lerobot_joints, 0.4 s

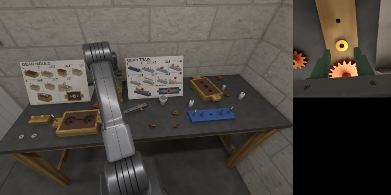R joints -3 64 46 0 70 14, 751 -24 74, 0 0 -100, -18 -98 0, 40. Torso joints 458. Base. Camera -87 -23 705, 70 -20 -69, -27 -96 0
{"j1.pos": -3.5, "j2.pos": 64.4, "j3.pos": 45.8, "j4.pos": -0.2, "j5.pos": 69.9, "j6.pos": 13.8, "grip.pos": 37, "t1.pos": 458.1, "forward.pos": 0.0, "left.pos": 0.0, "turn_left.pos": 0.0}

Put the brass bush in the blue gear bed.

{"j1.pos": -3.5, "j2.pos": 67.1, "j3.pos": 46.2, "j4.pos": -0.2, "j5.pos": 66.7, "j6.pos": 13.8, "grip.pos": 37, "t1.pos": 458.1, "forward.pos": 0.0, "left.pos": 0.0, "turn_left.pos": 0.0}
